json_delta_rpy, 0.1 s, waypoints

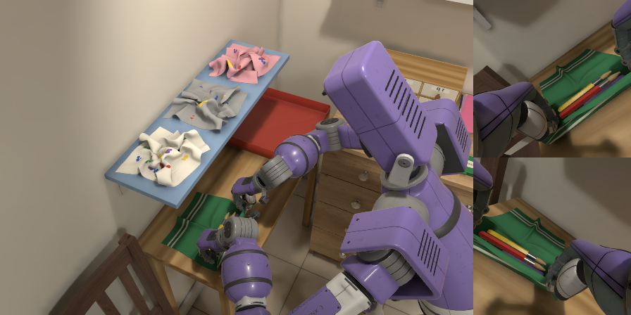R 505 14 52, -6 1 -100, 100 0 -6, 0, tips 16 45 121, 21 57 125, 4 54 124, -12 52 122. L 506 197 50, -7 0 -100, -100 0 7, 0, tips 15 -48 121, 20 -55 125, 4 -51 123, -12 -50 122. Base. Camera 117 732 1168, 34 -59 -73, -89 -46 -4

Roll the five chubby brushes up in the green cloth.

{"right": {"position": {"x": 11.0, "y": 0.0, "z": 1.1}, "rotation": {"roll": 0.0, "pitch": 3.5, "yaw": 0.0}, "thumb": {"thumb_x": 0.8, "thumb_y": 12.1, "thumb_z": -5.3}, "index": {"index_x": -1.0, "index_y": -10.9, "index_z": -4.1}, "middle": {"middle_x": 0.5, "middle_y": -3.6, "middle_z": -1.5}, "ring": {"ring_x": 0.0, "ring_y": 1.7, "ring_z": 0.0}}, "left": {"position": {"x": 11.1, "y": 0.0, "z": 2.1}, "rotation": {"roll": 0.0, "pitch": 3.0, "yaw": 0.0}, "thumb": {"thumb_x": 2.7, "thumb_y": -10.4, "thumb_z": -4.5}, "index": {"index_x": -0.4, "index_y": 12.0, "index_z": -5.0}, "middle": {"middle_x": 0.2, "middle_y": 1.8, "middle_z": -0.9}, "ring": {"ring_x": 0.0, "ring_y": -0.7, "ring_z": 0.0}}, "base": {"forward": 0.2, "left": 0.0, "turn_left": 0.0}}
